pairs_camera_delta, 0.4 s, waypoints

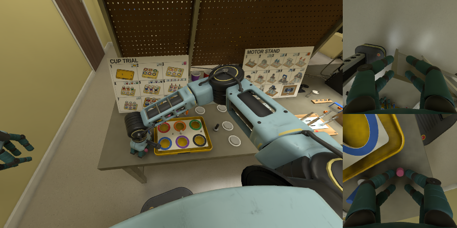R -138 163 566, -10 58 81, -37 73 -57, 19, tips 19 -17 131, 19 18 131, -19 18 131, -19 -17 131. L -509 142 400, 0 61 79, -47 -70 54, 24, tips 19 20 131, 19 -20 131, -19 -20 131, -19 20 131. Base. Head -18 52. Camera 565, 0 -61 -79

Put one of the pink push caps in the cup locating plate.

R: position x=+0 y=+1 z=+0 rotation rx=+0.0 ry=+0.0 rz=+0.1 grip=-19 thumb thumb_x=+0 thumb_y=+12 thumb_z=-4 index index_x=+0 index_y=-18 index_z=-6 middle middle_x=+0 middle_y=-17 middle_z=-6 ring ring_x=+0 ring_y=+17 ring_z=-6 | L: position x=+0 y=+0 z=+0 middle middle_x=+0 middle_y=+0 middle_z=+0 ring ring_x=+0 ring_y=+0 ring_z=+0 | base forward=+0 left=+0 turn_left=+0.0
